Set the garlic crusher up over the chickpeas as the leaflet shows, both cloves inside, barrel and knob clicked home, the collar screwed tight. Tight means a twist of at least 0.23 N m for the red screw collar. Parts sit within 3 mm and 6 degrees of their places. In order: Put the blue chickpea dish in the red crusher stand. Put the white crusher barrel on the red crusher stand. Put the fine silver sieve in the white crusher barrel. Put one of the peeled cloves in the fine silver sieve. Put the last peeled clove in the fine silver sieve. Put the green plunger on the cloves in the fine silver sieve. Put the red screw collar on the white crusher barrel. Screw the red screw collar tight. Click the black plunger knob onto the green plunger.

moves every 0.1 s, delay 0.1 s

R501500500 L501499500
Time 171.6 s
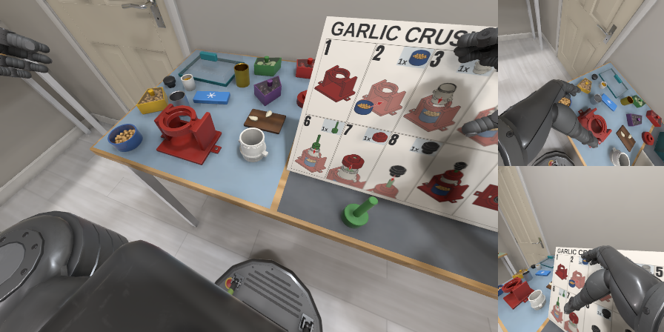C556 R565537301426555538522467592096t515488623i521606624m504606625r487607622l472604602e625578216 L418527325570561537565466432096t515512623i521394624m504394625r487393622l472396602e369544244 E528548

R501498500 L501497500
R500492499e499493498 L500493499e500489492
R500485499e498485496 L500487499e499479487
R500479498501500500500e497479494 L500480498501500500500e498471486
R501477499e496477495 L501476498e498469490
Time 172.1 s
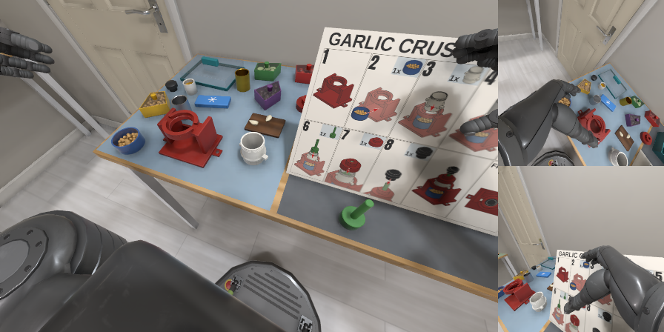C555 R566536303426555538522466591096t515488623i521606624m504606625r487607622l472604602e625579217 L419527327570561537565466432096t515512623i521394624m504394625r487393622l472396602e370544243 E528548

R501473500e496473497 L501471499e497466493
R501472500e497472498 L501472500e497466495
R501475501e497474497 L501475501e497469496
R501478501e496477497 L501478501e497472496
R501479501e496477496 L501478501e497472496
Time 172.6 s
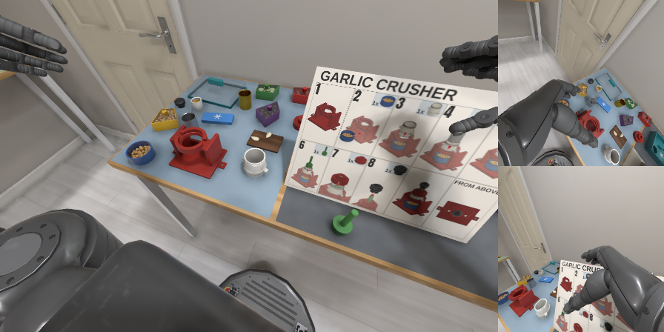C553 R569536308426555539523466591096t515488623i521606624m504606625r487607622l472604602e627579222 L422527333570561537565467432096t515512623i521394624m504394625r487393622l472396602e372541246 E528548

R502479501e496477496 L502478501e497472496
R502478501e497476497 L502477501e498472497
R501479501e497478497 L502479501e498474498
R501481501e497479497 L502479502e498474498
R502478501e497477498 L502477502e498472498
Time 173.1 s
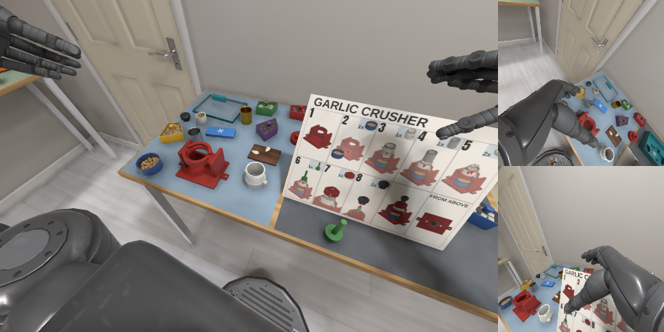C551 R572538313426555539523466591096t515488623i521606624m504606625r487607622l472604602e627580225 L425529338570561537565467432096t515512623i521394624m504394625r487393622l472396602e373539250 E528548

R502478501e497477498 L501477502e499472497
R502479501e498477499 L501478501e499473497
R502480502e498478499 L502478501e499474498
R502480502499500500500e498479500 L502478501499500500500e499474498
R501480502e498479499 L502479502e500473497
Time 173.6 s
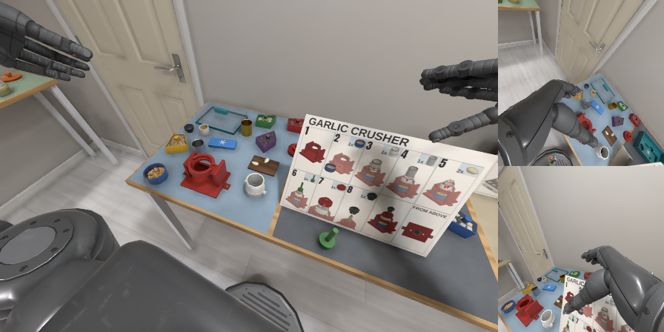C549 R574539316426555539523466591096t515488623i521606624m504606625r487607622l472604602e628581227 L427530341570561537565466432096t515512623i521394624m504394625r487393622l472396602e374537251 E528548

R501482501e498480498 L502481502e500474495
R502485501e498483496 L502485501e500477494
R502490501e499489497 L501489500e500483494
L501495500e501491496
hold
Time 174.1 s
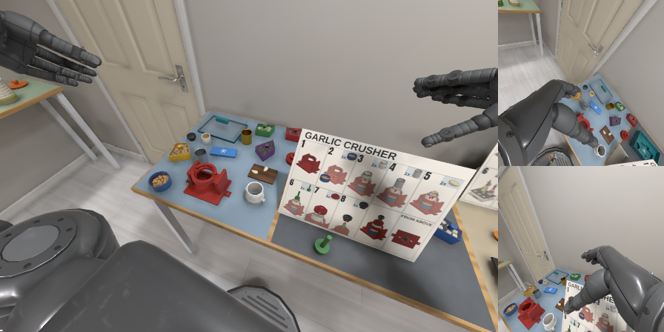C549 R575542318426555538523467591096t515488623i521606624m504606625r487607622l472604602e627581227 L428532343570561536565466432096t515512623i521394624m504394625r487393622l472396602e374535250 E528548

hold
hold
hold
B500501502
B498505510
L501499501 B494513526
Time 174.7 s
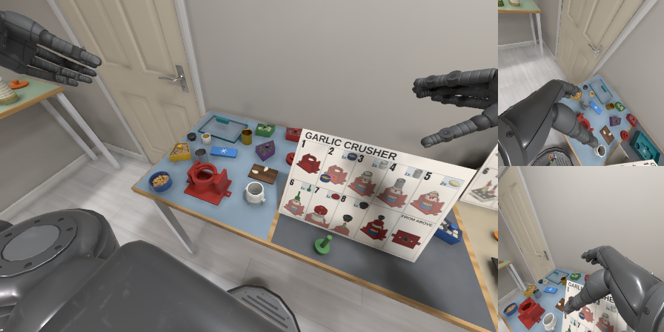C549 R574542318426555539523467591096t515488623i521606624m504606625r487607622l472604602e627581227 L428532343570561537565466432096t515512623i521394624m504394625r487393622l472396602e374535250 E528548

B489522544
B485529558
B482533567
B482535571
B483533567
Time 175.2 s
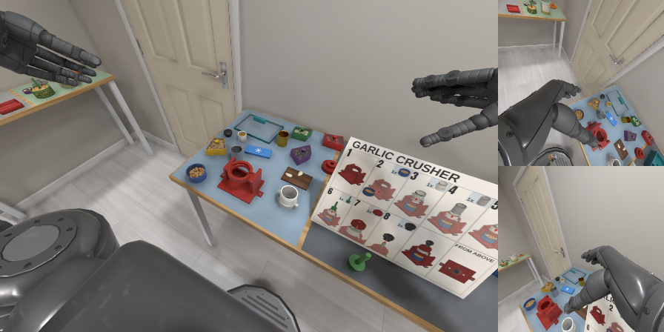C549 R574542318426555538523467592096t515488623i521606624m504606625r487607622l472604602e629581223 L427532343570561536565466432096t515512623i521394624m504394625r487393622l472396602e377535253 E528548

B485529559
B488523547
B492515531
hold
hold
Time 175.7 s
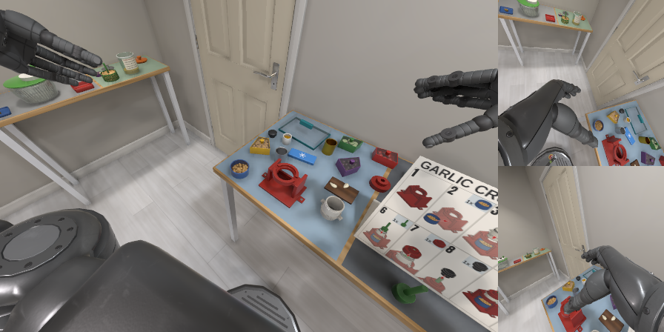C549 R575542318426555539523467591096t515488623i521606624m504606625r487607622l472604602e629581226 L428532343570561537565466432096t515512623i521394624m504394625r487393622l472396602e377534251 E528548

hold
hold
hold
hold
R499499500
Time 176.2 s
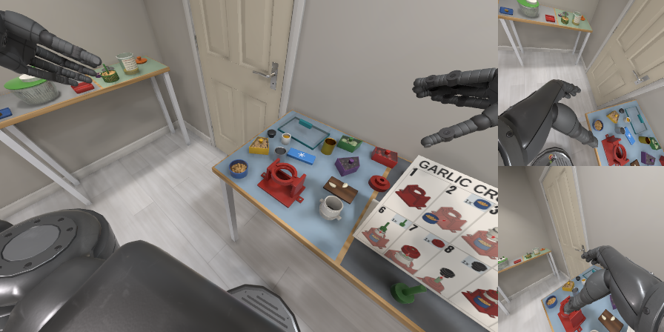C549 R574542318426555538523467591096t515488623i521606624m504606625r487607622l472604602e627581227 L427532343570561537565466432096t515512623i521394624m504394625r487393622l472396602e374534250 E528548

hold
hold
hold
E490502
E464505
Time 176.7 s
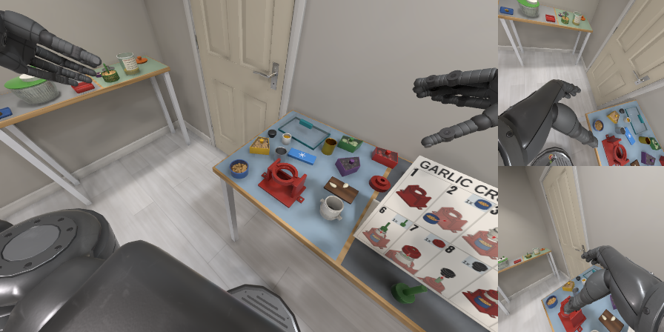C549 R574542318426555538523467591096t515488623i521606624m504606625r487607622l472604602e627581227 L427532343570561537565466432096t515512623i521394624m504394625r487393622l472396602e374535250 E528548

E431511
E403515
E393517
E403515
E433510
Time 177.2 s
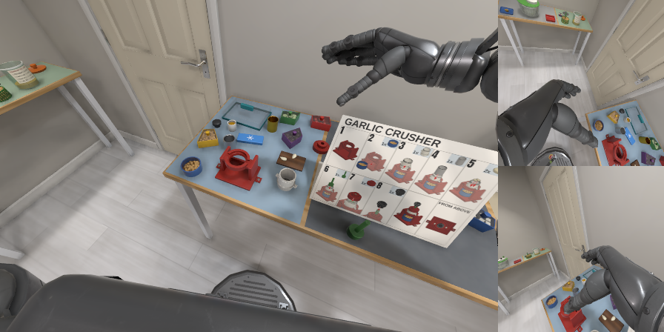C552 R536541340417555507486467593096t515488623i521606624m504606625r487607622l472604602e619580276 L390531307551561561586466462096t515512623i521394624m504394625r487393622l472396602e377533201 E505552

hold
hold
hold
hold
hold
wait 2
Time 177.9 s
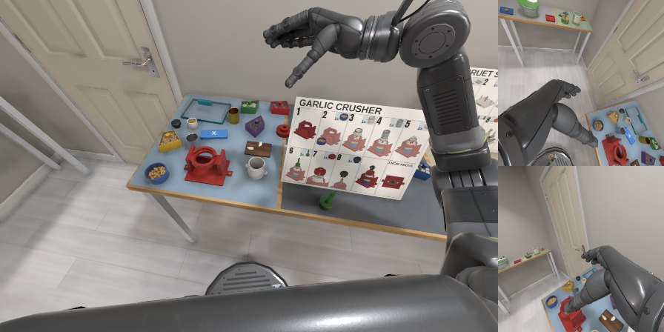C554 R516540345417555493470467589096t515488623i521606624m504606625r487607622l472604602e609579297 L379531287539561569591466478096t515512623i521394624m504394625r487393622l472396602e384533180 E495553

hold
Li501500500m501500500r500516501l500505502
Li502500500r500543492l502529507
Li502500500m502500500r502561465l506557491
Lr503545448l507557463
Ll504530455
Ll500506469
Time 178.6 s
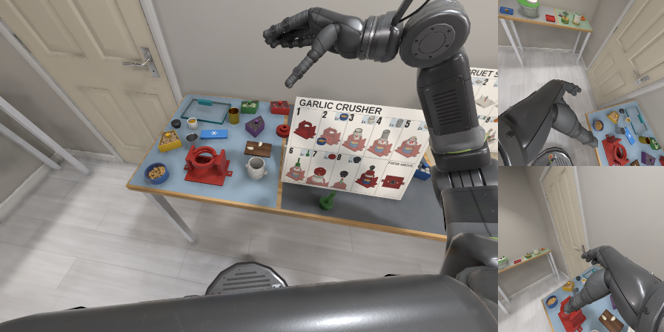C554 R516540345417555493470467589096t515488623i521606624m504606625r487607622l472604602e609579297 L379531287539561569591466478096t515512623i523395624m506394625r489458587l478456592e384533180 E495553

Ll500500491
Lr500500496l501499496
L500500503
L500500508499501502500r500500498l501500498
L499502516499502504500r500500499l500500499
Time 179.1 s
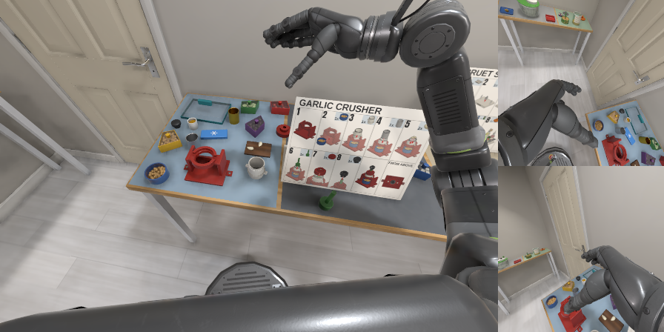C554 R516540345417555493470467589096t515488623i521606624m504606625r487607622l472604602e609579297 L379531287539561569591466478096t515512623i523394624m506394625r490460567l479461560e384533180 E495553

L498504525498502507500e486495519
L498507533498503509500e481496528
L499510542498505510500e478496536
L501514549499506511500e476499542
L503519554500507511500
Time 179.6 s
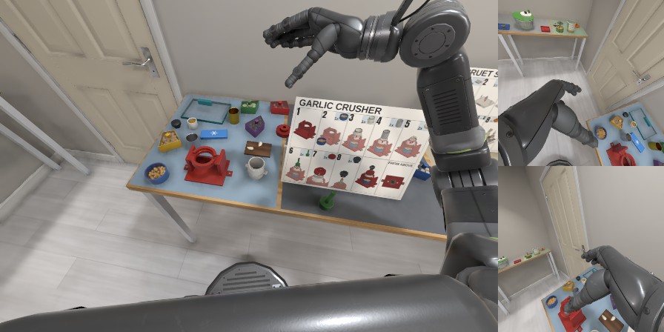C554 R516540345417555493470467589096t515488623i521606624m504606625r487607622l472604602e609579297 L377534300535568565594477474096t515512623i523394624m506394625r490460566l479461559e376530192 E495553

L506523557501508510500
L509528558502508509500
L512533557504507508500
L515538554505507506500e487534550
L516540549505506504500e492541544
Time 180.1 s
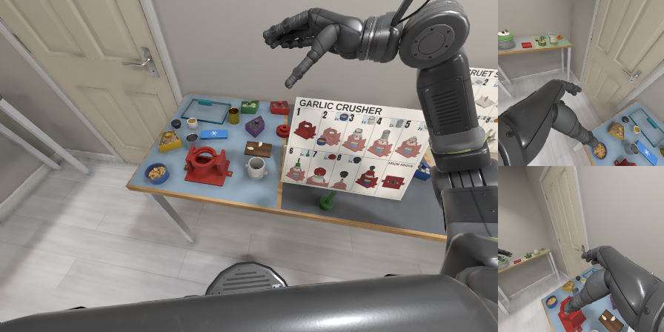C554 R516540345417555493470467589096t515488623i521606624m504606625r487607622l472604602e609579297 L380548328531572561592493461096t515512623i523394624m506394625r490460566l479461559e365538218 E495553

L515542542506504502500e497544538
R501499499 L514544535506502500500e501549532
L512543527506501499500e505550523
L509541520505499499500e507546515
L507537514505498499500e509542509
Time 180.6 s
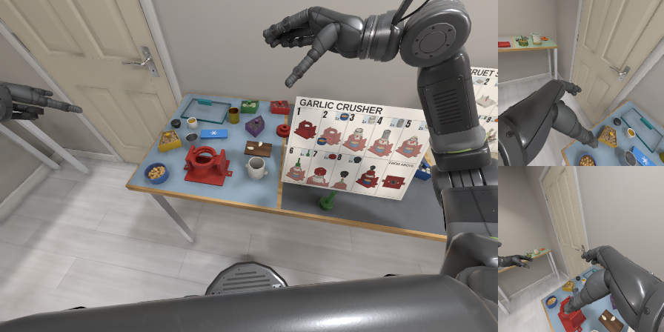C554 R516540345417555493470467589096t515488623i521606624m504606625r487607622l472604602e609579296 L387570349534568565589499454096t515512623i523394624m506394625r490460566l479461559e364561237 E495553

L506533508504498499500e510538505
L504526504503498498500e510531502
L502518502e508522500
L501511501501499500500e505513500
hold
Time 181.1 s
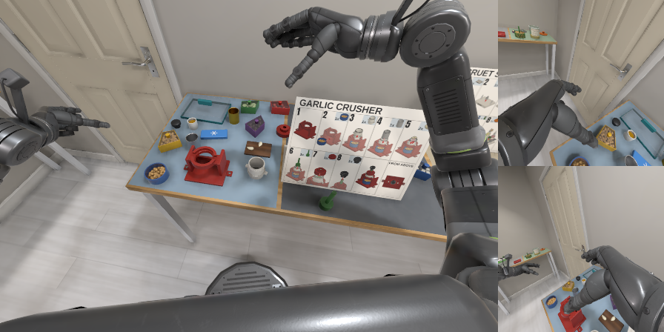C554 R516540345417555492470467589096t515488623i521606624m504606625r487607622l472604602e609579297 L389586354534563570590500457096t515512623i523394624m506394625r490460566l479461559e368579239 E495553

L501500500500499500500
hold
hold
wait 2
L501498499
L502497499
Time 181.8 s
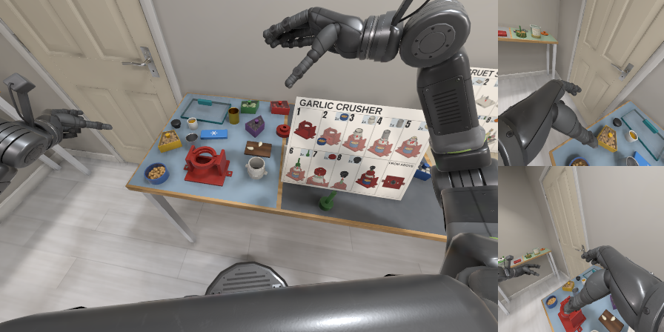C554 R516540345417555493470467589096t515488623i521606624m504606625r487607622l472604602e609579297 L389587354533563571591500458096t515512623i523394624m506394625r490460566l479461559e369580239 E495553

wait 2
L501499499
hold
L503503497
L509513494500497500500
L515524490500494500500
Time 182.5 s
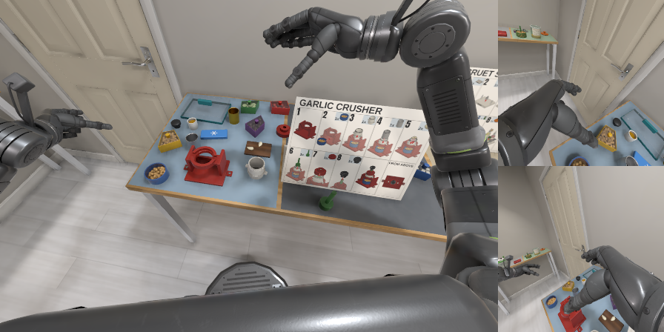C554 R516540345417555492470467589096t515488623i521606624m504606625r487607622l472604602e609579297 L390587354533563571591500458096t515512623i523394624m506394625r490460566l479461559e369580239 E495553

L522535486499492500500
L526541484499490500500e517532499
L528545483499489501500
L528545483499489501500
L527545483499490500500
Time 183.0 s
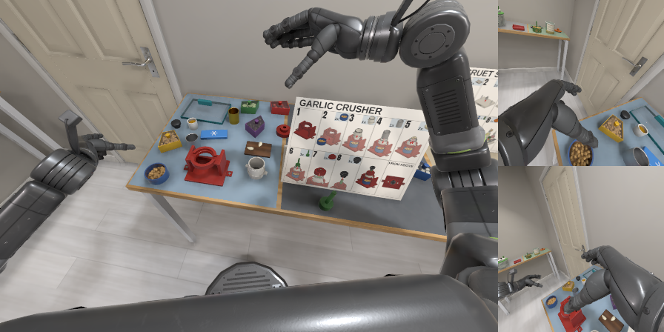C554 R516540345417555492470467589096t515488623i521606624m504606625r487607622l472604602e609579297 L400605347522564574596500472096t515512623i523394624m506394625r490460566l479461559e376595238 E495553

L526544484499490500500e528534497
L525545486499490500500e528531498
L520541492499492500500
L513533501
L506522506499498501500
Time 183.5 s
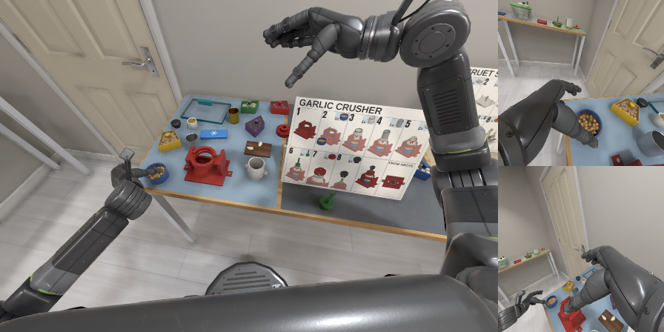C554 R516540345417555493470467589096t515488623i521606624m504606625r487607622l472604602e609579297 L412628340509565575599500488096t515512623i523394624m506394625r490460566l479461559e390612237 E495553

L501510504
L500502501500500500500
hold
hold
hold
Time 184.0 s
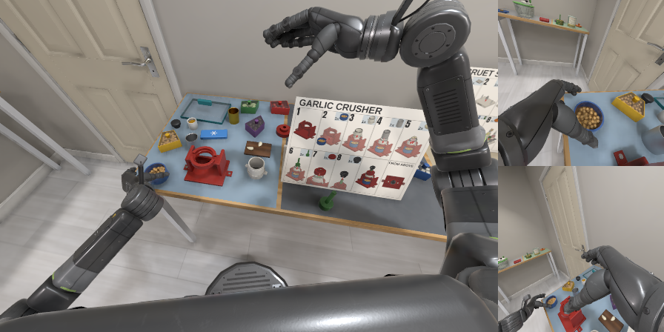C554 R516540345417555493470467589096t515488623i521606624m504606625r487607622l472604602e609579297 L414634342508565575599500490096t515512623i523394624m506394625r490460566l479461559e394615237 E495553

hold
L499500500
hold
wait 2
L500504503t500496501i500503501m500504500
L500509506t500493502i500507502r500500499
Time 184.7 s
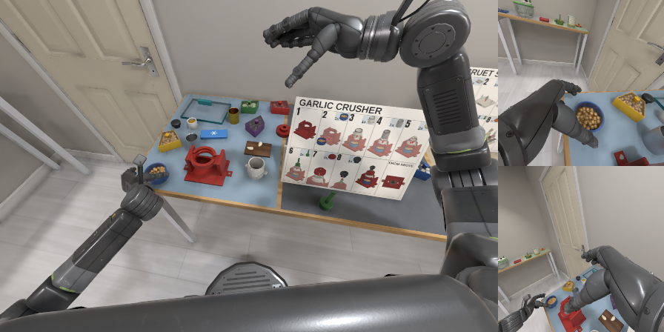C554 R516540345417555493470467589096t515488623i521606624m504606625r487607622l472604602e609579297 L413634342508565575599500490096t515512623i523395624m506394625r490460566l479461559e394615237 E495553

L501512507t500499500i500503501m500502500r500499500
L501511507t499500500m500501500
L501510506t500501500e503501505
L500509506
L500509505
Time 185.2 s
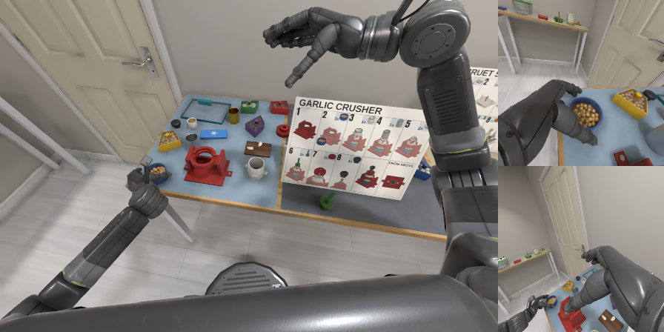C554 R516540345417555493470467589096t515488623i521606624m504606625r487607622l472604602e609579297 L414640345508565575599500490096t515509624i523398626m506398625r490459566l479461559e396616239 E495553

L501508504
L500504502r500501500
L500500501
L500499500
hold
Lt500497500i500502500m500503500
L500499500499500500500t500495500i500504500m500505500
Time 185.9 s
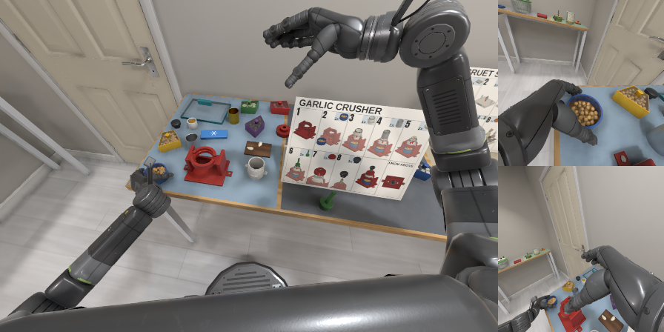C554 R516540345417555493470467589096t515488623i521606624m504606625r487607622l472604602e609579297 L414643347508565575599500490096t515509624i523398625m506398625r490460566l479461559e397617240 E495553

Lt500495500i500504500m500505500
Lt500495500i500504500m500505500
Lt500495500i500504500m500505500
Lt500495500i501504500m500505500
Lt500498500i501503500m500505500
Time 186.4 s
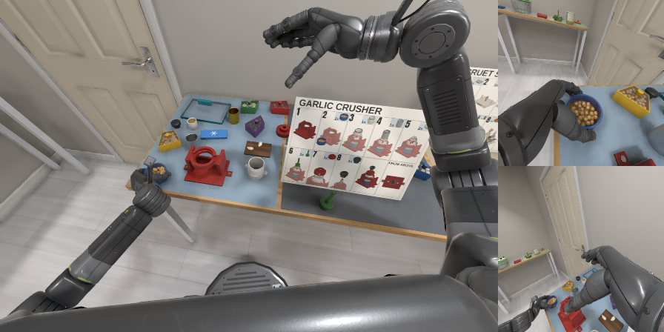C554 R516540345417555493470467589096t515488623i521606624m504606625r487607622l472604602e609579297 L414643347508566575599500490080t515501624i523405626m506405625r490460566l479461559e397617240 E495553

Lt500501500i500504500m500501500
hold
Li500499500
Lt500487501i500503500m500505500r500499499l500500499
Lt501476500i499509500m500511499r500500497l500500497
Lt501468498i499514500m500515498l501500497
Lt501470498i499514500m500515498r500500497
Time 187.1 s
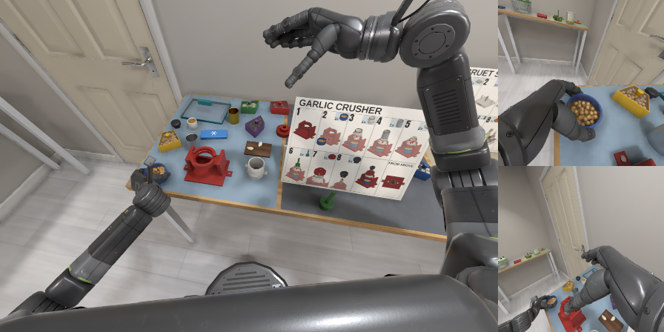C554 R516540345417555493470467589096t515488623i521606624m504606625r487607622l472604602e609579297 L414643347508566575599500490075t515498625i524409625m506408625r490460565l479461558e397617240 E495553

Lt501470497i499515500m500516498r500500497l501499498
L500497499r500500497l500500498
L500487499r500500497l500500498
L502477498501500500500r500500497l500500498
L512476494
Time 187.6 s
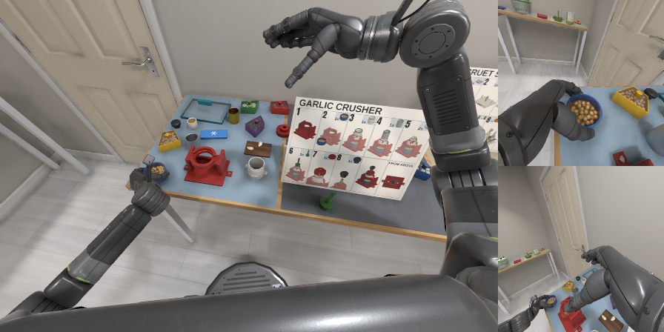C554 R516540345417555492470467589096t515488623i521606624m504606625r487607622l472604602e609579296 L414640347508566575599500490073t515497625i524409625m506409625r491460560l479461554e397617240 E495553

L525482488500501500500r499499498l500499498e506504503
L539490483500502500500e513509501
L548496479500503500500e520513499
L553500477500503500500r500499499l500499499e526516498
L552499477500503500500e528516498
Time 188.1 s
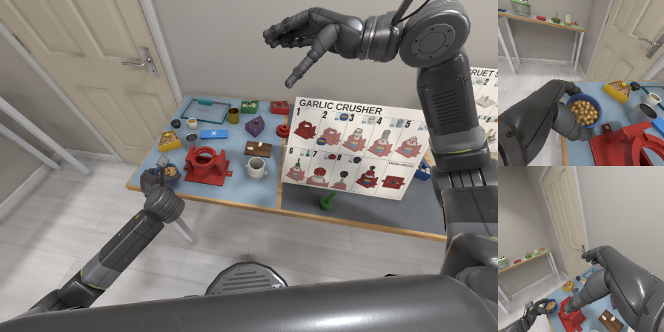C554 R516540345417555492470467589096t515488623i521606624m504606625r487607622l472604602e609579296 L431635339510566574599500487073t515497624i524409625m506409625r490459557l478459552e402620241 E495553

L553499477500503500500e530515499
L550500480500503500500t503470497r500498499e530513500
L538505492e525510504
L524509507
L513509521500501499500
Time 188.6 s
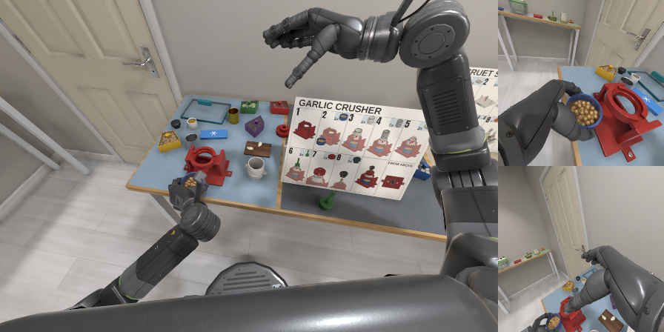C554 R516540345417555493470467589096t515488623i521606624m504606625r487607622l472604602e609579297 L454636331512566574599501483073t515497624i524409625m506409625r490457556l478459551e416627241 E495553

L507507528
L503507526
L502506520
L501504510
hold
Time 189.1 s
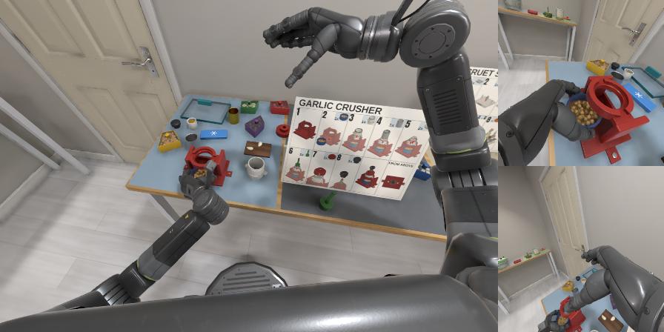C554 R516540345417555493470467589096t515488623i521606624m504606625r487607622l472604602e609579296 L458640343514566574598500482073t515497624i524409625m506409625r490457556l478459551e423628248 E495553

hold
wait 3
L499499499
Lt501471497
hold
hold
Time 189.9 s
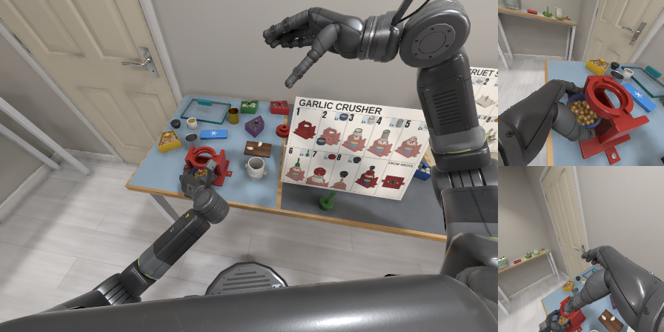C554 R516540345417555492470467589096t515488623i521606624m504606625r487607622l472604602e609579296 L458640343514566574598500482073t515497624i524409625m506409625r490457556l478459551e423628249 E495553

L499500499t501485500i499508500m500508499
L499501499t501500500i500500501m500501500
Lt500501500i500499500m500499500
Lt500501500i500498500m500498500
Lt500501500i500498499m500498500
L499500498t500501500i500497500m500497500
L497499489t500506500i500493500m500493500r500501504l500500502e493499494
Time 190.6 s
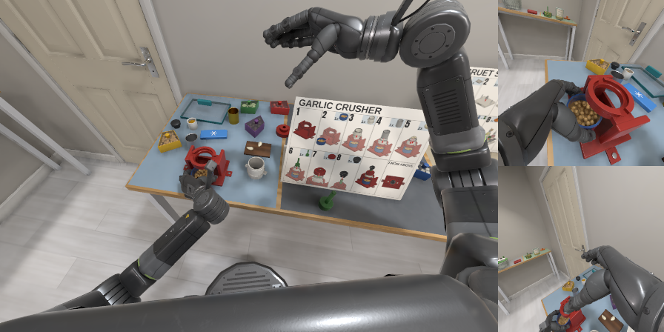C554 R516540345417555493470467589096t515488623i521606624m504606625r487607622l472604602e609579297 L458641343514566574598500482079t515500624i524407625m506406625r490457556l478459551e423628249 E495553

L495498479i500495500m500495500l500501503e489499487
L494498474r500503504l501502506e489500482
L495499476r500501505e491500483
L497499485r500501505l500500503
Lt500499500r500500504l500500502
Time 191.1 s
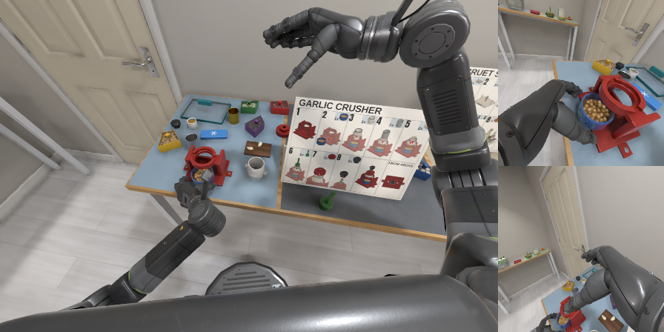C554 R516540345417555492470467589096t515488623i521606624m504606625r487607622l472604602e609579297 L456640334514566574598500482091t515506624i524401625m506401625r490460562l479461557e419628243 E495553

Ll500500502
hold
hold
hold
L499499501t500493500i500506500m500506500
L500499503t500487500i500512500m500512500
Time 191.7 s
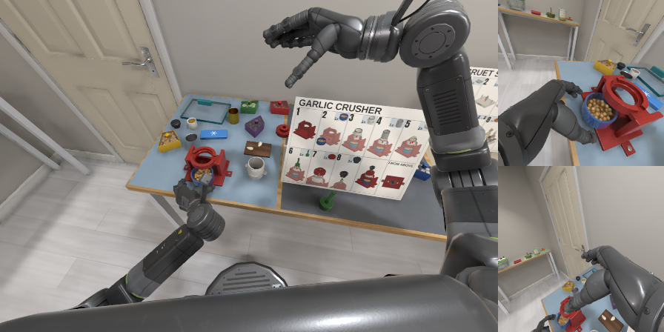C554 R516540345417555493470467589096t515488623i521606624m504606625r487607622l472604602e609579297 L456640333514566574598500482090t515505624i524401625m506401625r490460566l478460559e418628242 E495553

L500499504t500488500i500512500m500512500
L500500504t500492500i500503500m500504500
L500500504t500498500i500501500m500501500
L500499504i500502500m500502500
L500499506i500502500
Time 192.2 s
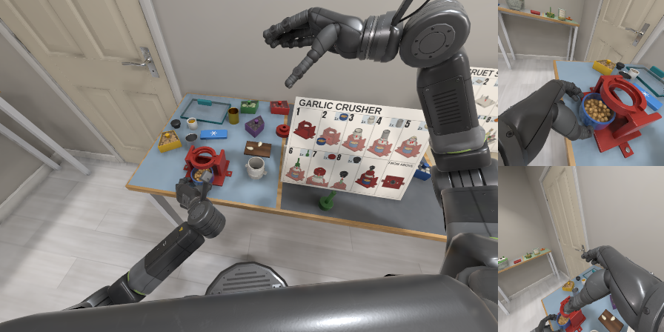C554 R516540345417555493470467589096t515488623i521606624m504606625r487607622l472604602e609579297 L457641335514566574598500482064t515491624i524412625m506412625r490460566l478460559e419628243 E495553

L501499508
L501499511
L501499513
L501499514t500499500i500501500
L501500513
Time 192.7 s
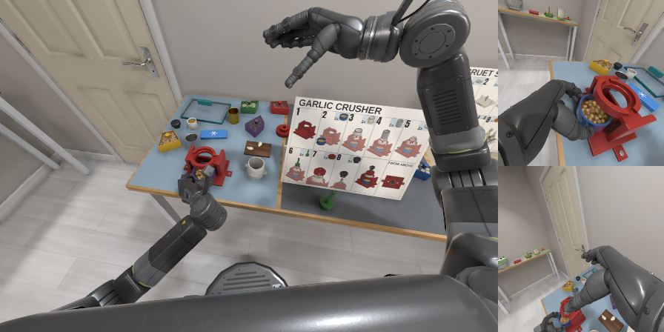C554 R516540345417555493470467589096t515488623i521606624m504606625r487607622l472604602e609579297 L457640339514566574598500482063t515492624i524414625m506414625r490460566l478460559e421628246 E495553

L501499512
L501499511e502498510
L501499509e501498509
L500499507
Lt501499501
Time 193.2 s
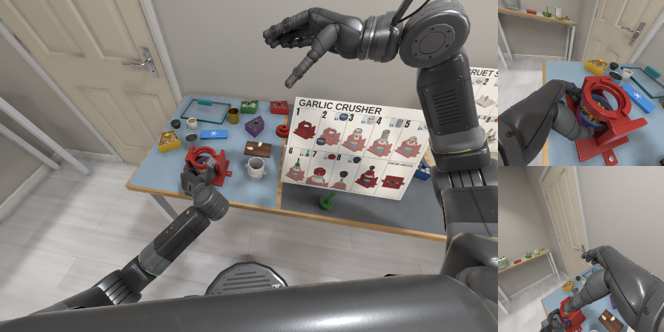C554 R516540345417555493470467589096t515488623i521606624m504606625r487607622l472604602e609579297 L458640346514566574598500482063t515492624i524414625m506414625r490460566l478460559e423627251 E495553

hold
L498499493
L497498487
L497498484t500494500i500504500m500504500r500500499l500500499
L497498486t500487499i499507500m500507500r500500497l500500497
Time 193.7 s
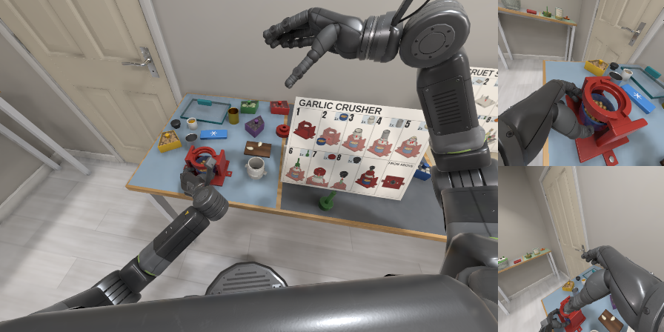C554 R516540345417555492470467589096t515488623i521606624m504606625r487607622l472604602e609579296 L458640344514566574598500482062t515491625i524415625m506415625r490460566l478460559e422627250 E495553

L497499491t500502499i500499500m500499500r500500501l500501501
Ll500500501
hold
Ll501500501
hold
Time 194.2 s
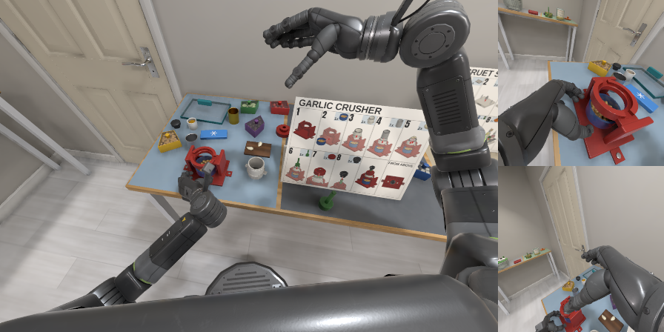C554 R516540345417555493470467589096t515488623i521606624m504606625r487607622l472604602e609579297 L457640341514566574598500482061t515491624i524415625m506415625r490460566l478461559e421628247 E495553

hold
L498492489t500505500i500495500m500495500
L498483477500502500500t500510500i500489500m500490500e489499489
L502473468501507500500t500514500i500487500m500486500e482496486
L508468467501513500500i500490500e480495487
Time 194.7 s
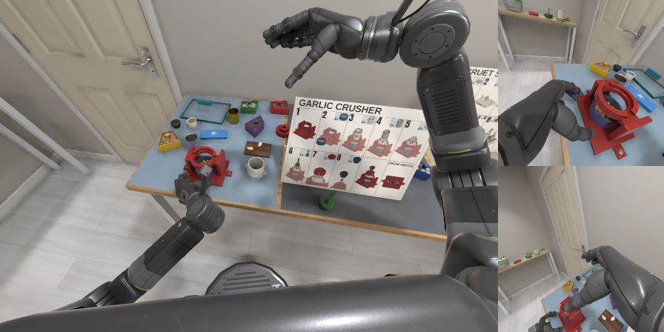C554 R516540345417555492470467589096t515488623i521606624m504606625r487607622l472604602e609579296 L457635335515566574598500480077t515499624i524407626m506407625r490460566l479461560e419628245 E495553

L519469472500517500500e486496493
L529474482500519500500e495498502
L540482497501519500500e507500513
L548491508501519500500e515502520
L552496514500518500500e519502524
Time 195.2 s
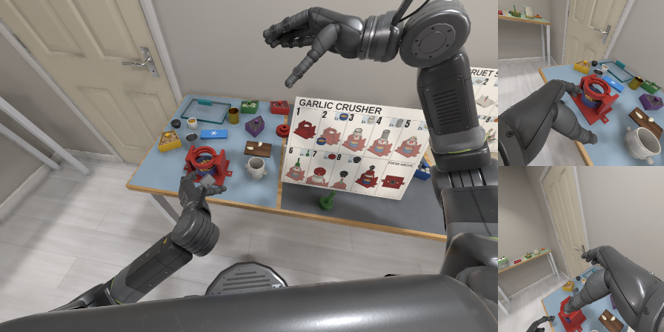C554 R516540345417555493470467589096t515488623i521606624m504606625r487607622l472604602e609579297 L472623326537565566587500451093t515507624i524399626m506400625r490460566l479461560e415626244 E495553

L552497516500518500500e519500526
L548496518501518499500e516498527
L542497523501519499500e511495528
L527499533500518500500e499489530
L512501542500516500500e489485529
